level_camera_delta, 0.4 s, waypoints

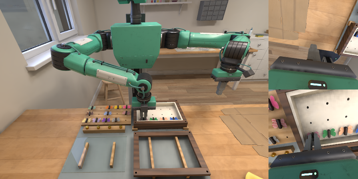R 34 478 481, 0 100 0, 100 0 0, 7. L 417 364 535, 0 100 -1, -100 0 -1, 0. Base. Camera 528, -2 53 85, 100 3 0

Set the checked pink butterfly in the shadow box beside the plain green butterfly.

R500502500499500501515 L500501500501501501501 B500501500
